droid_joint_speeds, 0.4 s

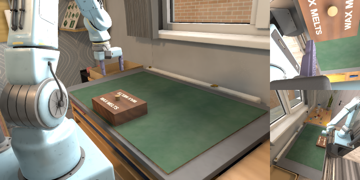R joints -41 16 0 125 -12 45 -62, 352 248 197, 0 0 -100, 100 1 0, 72. Torso joints 509. Base. Camera 13 -511 431, 49 79 -37, 83 -55 -8

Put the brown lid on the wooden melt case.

done
